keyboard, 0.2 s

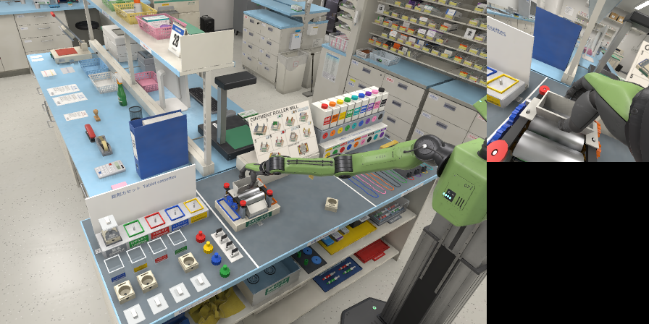R 67 1051 1293, -29 96 0, -53 -16 83, 41, tips 15 18 124, 23 75 125, 7 73 125, -10 43 55. Base. Camera 1209, 3 58 81, 100 -5 0

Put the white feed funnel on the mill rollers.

> f2 x15 thumb 1 1 0
